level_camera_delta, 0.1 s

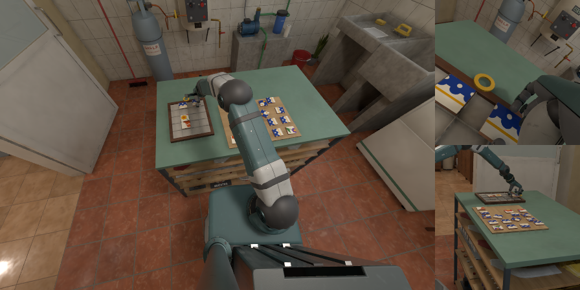R -139 685 718, -16 99 -3, -18 0 98, 28, tips 17 18 108, 16 78 108, 7 44 64. Base. Camera 723, 0 87 50, 100 0 0

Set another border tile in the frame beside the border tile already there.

R471504505500496500485t500522490i505476489m500501499 B500500500
